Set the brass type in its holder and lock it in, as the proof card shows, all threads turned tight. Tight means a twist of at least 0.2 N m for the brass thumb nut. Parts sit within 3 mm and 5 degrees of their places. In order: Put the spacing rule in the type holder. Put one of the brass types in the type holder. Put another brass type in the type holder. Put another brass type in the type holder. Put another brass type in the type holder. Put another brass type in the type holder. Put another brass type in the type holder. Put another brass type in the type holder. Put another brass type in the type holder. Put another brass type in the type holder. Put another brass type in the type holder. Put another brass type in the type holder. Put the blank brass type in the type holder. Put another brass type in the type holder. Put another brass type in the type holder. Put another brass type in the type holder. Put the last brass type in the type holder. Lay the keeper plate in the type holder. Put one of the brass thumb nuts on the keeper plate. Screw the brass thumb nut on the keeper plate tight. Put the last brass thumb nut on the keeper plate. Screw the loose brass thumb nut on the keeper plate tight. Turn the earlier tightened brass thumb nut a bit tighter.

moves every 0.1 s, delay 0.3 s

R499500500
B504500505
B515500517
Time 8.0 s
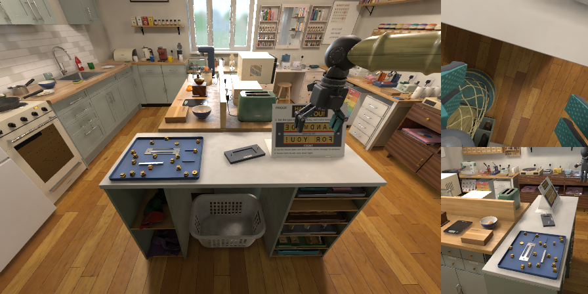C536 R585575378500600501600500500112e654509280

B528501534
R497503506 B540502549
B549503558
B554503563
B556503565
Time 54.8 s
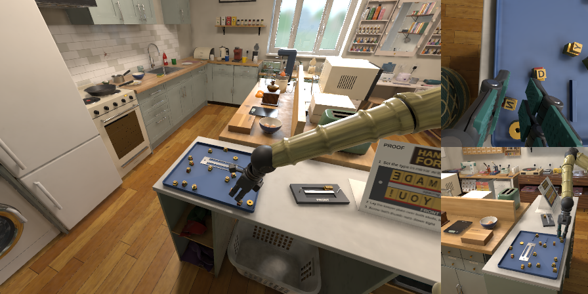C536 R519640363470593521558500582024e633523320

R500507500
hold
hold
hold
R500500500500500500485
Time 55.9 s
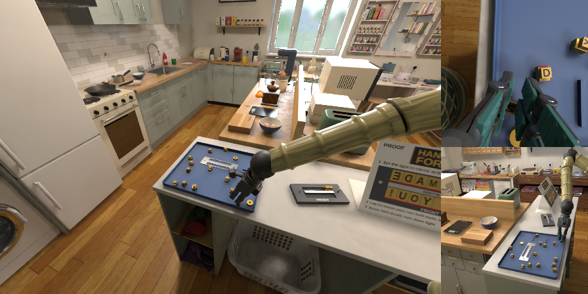C536 R519645363470593521558500582014e632525322

hold
R500498500
R500494500
R499485499
R499477499e505491490
R501474500e509491487
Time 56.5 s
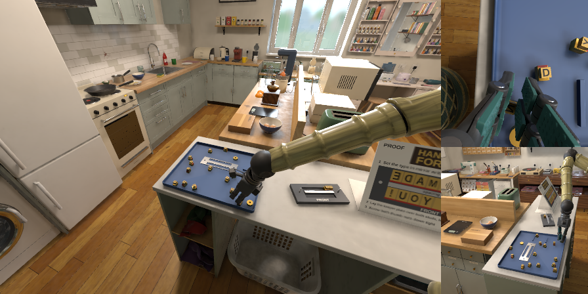C536 R519644363470593521558500582013e632525322

R505476501500499500500
R514483503500497500500
R525491505500495500500
R540497507499493500500e539521473
R553499509500490500500e547530465
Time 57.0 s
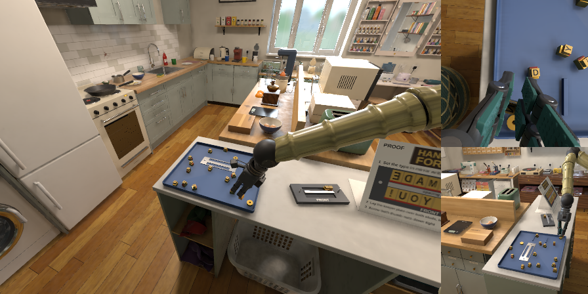C536 R521633363470593521557500582013e635521316

R561500510500489500500e549533459
R564500511500488500500e546535457
R565500512500488499500e540535458
R565500512500488499500e533532460
R565500511500488499500e527528463
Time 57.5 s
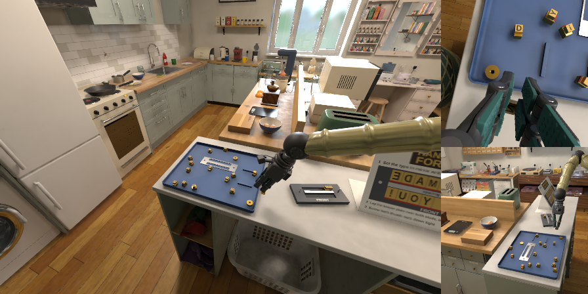C536 R547632367467593515542500591013e656532299

R563499511500488499500e521526469
R557500510500489499500
R551500509500490499500
R544499508500492499500
R538499507500493499500
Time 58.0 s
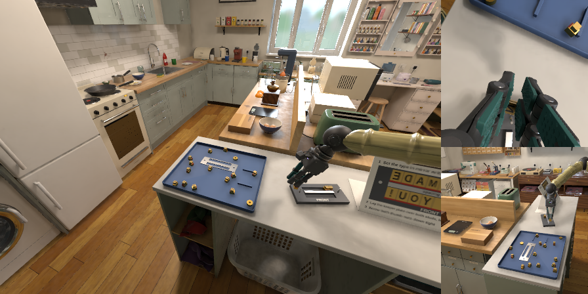C536 R582631373464593508521500598013e674549278

R532500506500494499500
R527500506500495499500
R521502505500496499500
R517504503500497499500
R513509502500498499500e501506500
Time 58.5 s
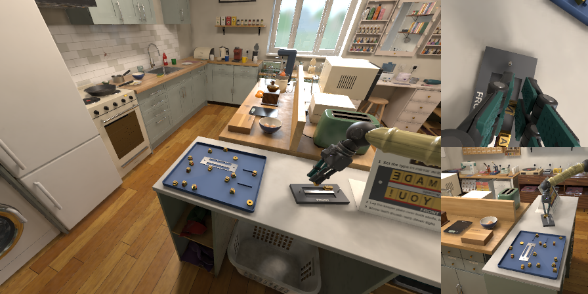C536 R604632376463593503507500600013e679556270

R509512502500498499500e501507501
R506510501e500504502
R503505501
R500502500
hold
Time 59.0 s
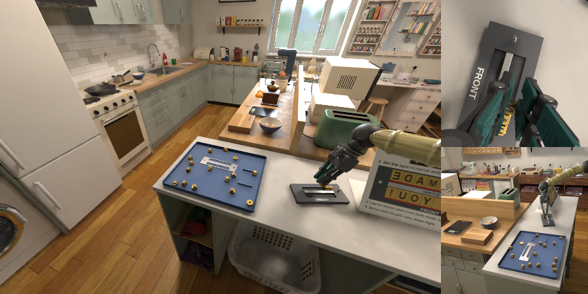C536 R612636378464593501502500600013e679559269

hold
hold
R499500499
R500501499499500501500
R500503499
R500504499
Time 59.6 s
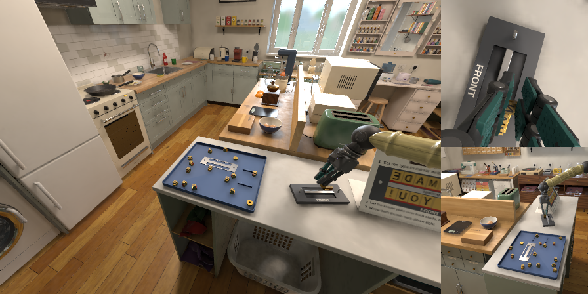C536 R613637378464593501502500600013e679559269

R500504499
R500504499
R501504498
R501503498
R501502498
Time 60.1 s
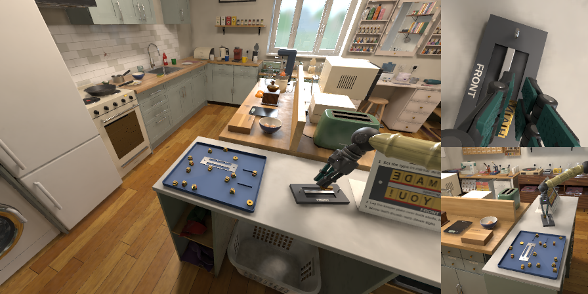C536 R613639377463593500502501600013e679560270

R500502499
R500502500
R501503500
R501504500
R500504500
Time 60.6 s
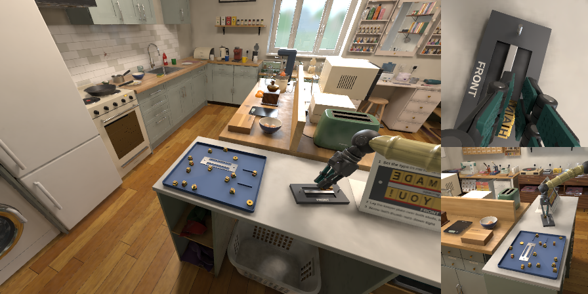C536 R614641377463593500502501600013e680560269

R499503501
R499502501
R499501500
hold
hold
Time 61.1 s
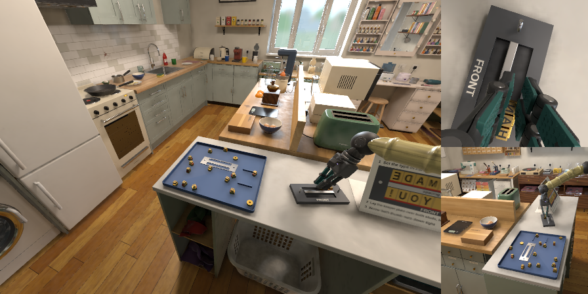C536 R614644377463593500502501600013e679560270

R499501500500499500510
hold
hold
hold
R500497499
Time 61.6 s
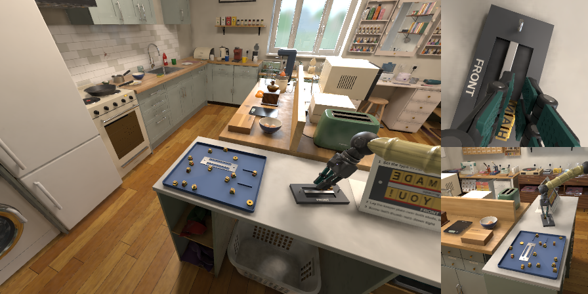C536 R614644377464593500501500600019e679560270

R500495499
R499490500
R499483500
R495480500500502500500
R490482500500505500500
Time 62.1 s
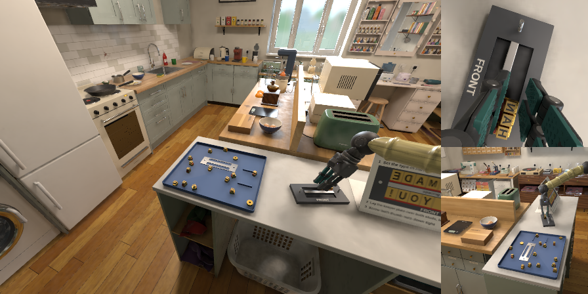C536 R614643377463593500501500600024e679560269

R479488501500510499500
R465494502500517499500
R452498501500523500500e495490510
R442499501500527500500e490481518
R440499501500528500500e481464527
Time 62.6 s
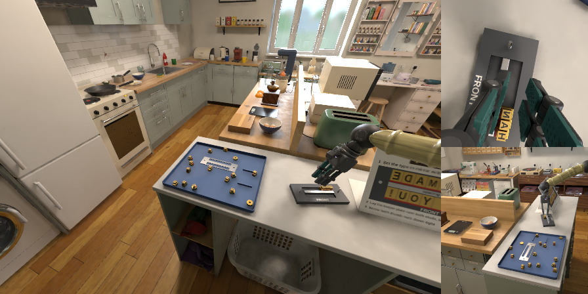C536 R608635378464593504512500599024e679558269

R443499502501528500500e476458530
R447499501501527500500
R450499500500525500500
R452499500500524501500e465463536
R451500501500524500500e461466538
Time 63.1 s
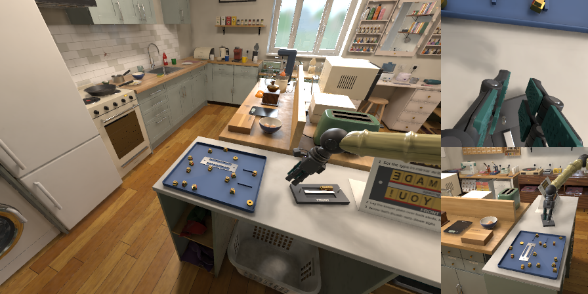C536 R578634379471593521558500581024e672543280

R452500500500525500500e456468540
R451500500500525500500e451470541
R452499500501524500500e449474539
R452500499500524500500e446478538
R455499499500523500500e447482535
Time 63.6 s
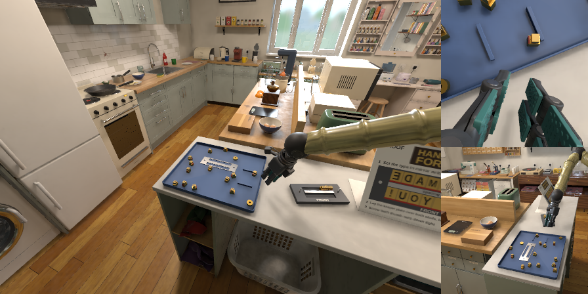C536 R552634379483593531589500546024e651523301

R460499500500521500500e452487530
R466500499500518501500e458491524
R472500499500515501500e464493519
R477500499501512500500e470495515
R480501499500510500500e475498512
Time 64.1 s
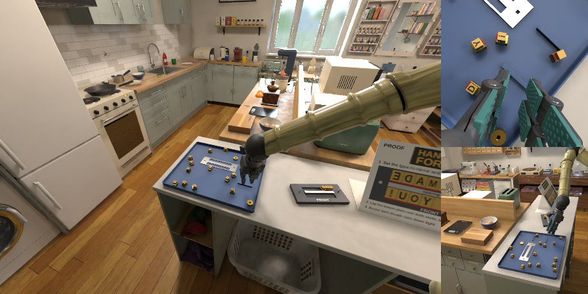C536 R529634379498593536600500506024e623512320

R485505499500508500500e480500511
R489508500500505500500e484503510
R492509500500503500500e488504509
R495507499500502500500
R497504499
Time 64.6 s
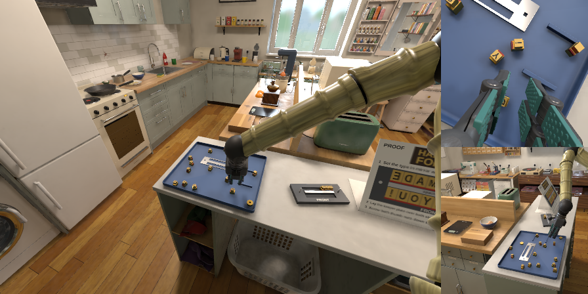C536 R518636379505593535599500486024e607510329

R499502499500501500500
R500500500
hold
hold
R500498500
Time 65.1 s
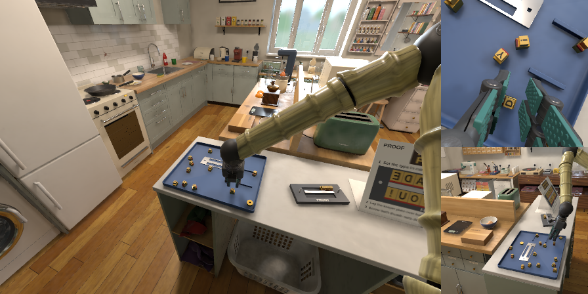C536 R516638379506593535599500483024e603511332

R500495500
R500489500
R500484500
R500481500
R500482500e506493492
R500488500
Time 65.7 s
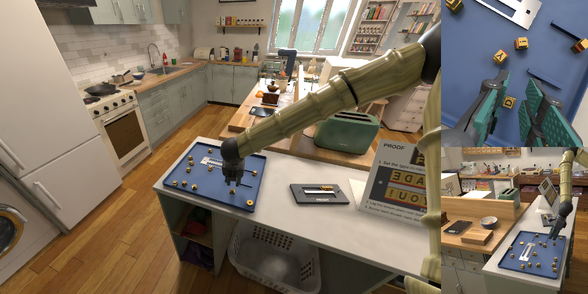C536 R516636379506593535599500483024e603510330

R499493500
hold
R499499500
hold
hold
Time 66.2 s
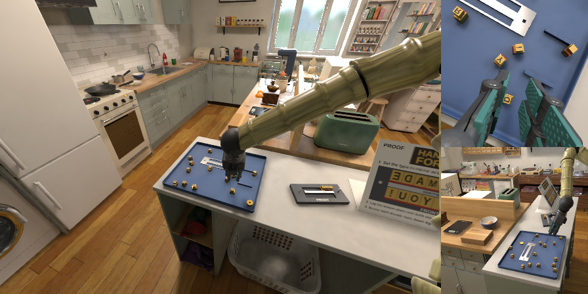C536 R516629379506593535599500483024e605506327

R500503500
R499512500e493501504
R499523500e485502508
R500527500e483502509
R501518499e488501506
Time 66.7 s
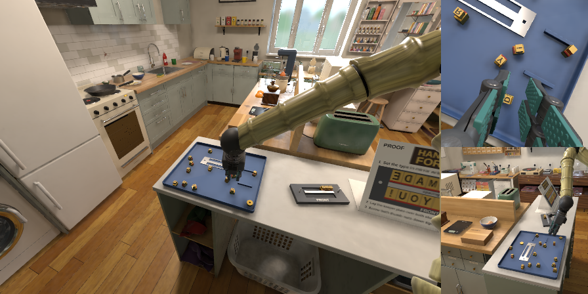C536 R516629379506593535599500483024e605506327

R501507499
hold
hold
hold
R500501500500502500500
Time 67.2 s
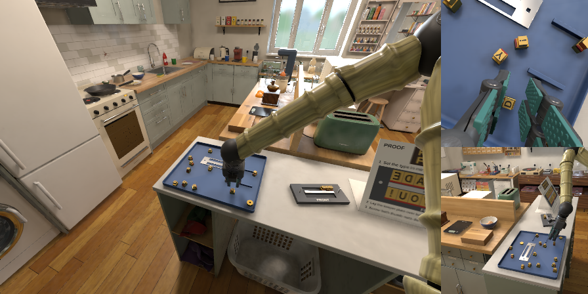C536 R516638379506593535599500483024e599507330

R500502500500504500500
R500507501500505500500
R499511501501505500500
R499513501
R500513500500501500500
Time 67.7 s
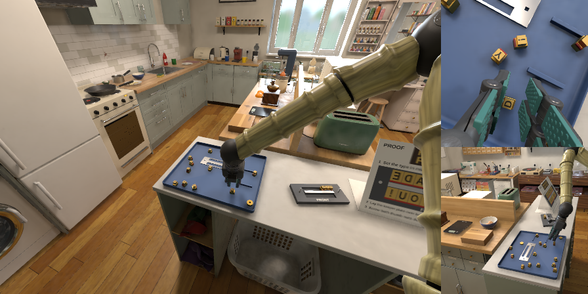C536 R516639379507593535598500480024e598507331

R500509500
R500504500
hold
R500500499500500499485
hold
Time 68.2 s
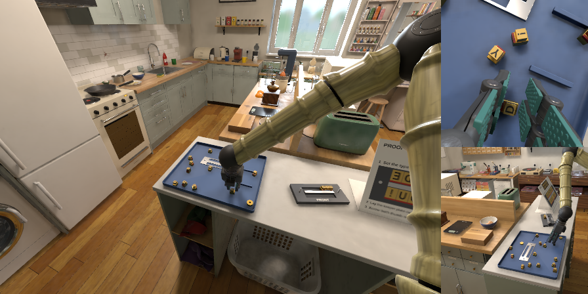C536 R516645379508593535597500476024e595510334

R499501500500500500500
hold
hold
R499500500500500500495
hold
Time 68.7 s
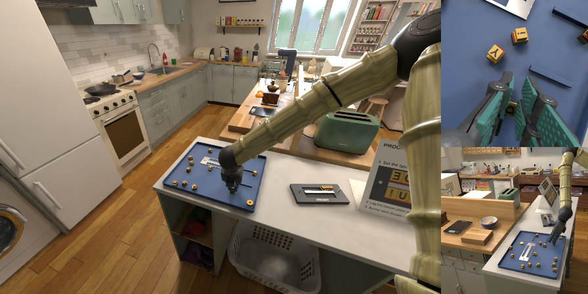C536 R516645379509593535597500476014e594510334

hold
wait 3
R500498500
R500494500e505499498
R500485500e507494493
R500478499e508489489
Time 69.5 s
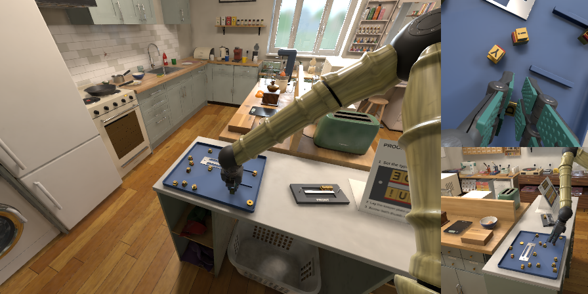C536 R516645379509593535597500476014e594510334

R501474499500499500500
R505475501499497500500
R514484502496492501500
R525493503494486501500e542508485
R538498503493479501500e555516482
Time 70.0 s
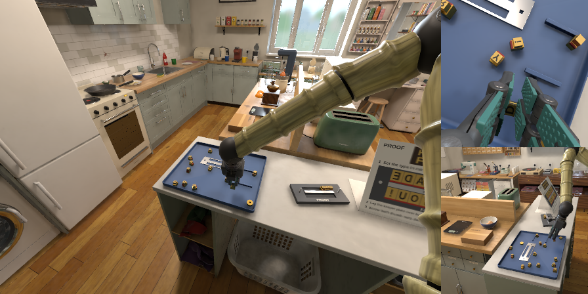C536 R516635379508593535597500477014e598506330

R546500503492474500500e562521478
R549501502493472500500e562525474
R550501501494470499500e558527472
R551500501495469498500e555528470
R553500500497469498500e552529468
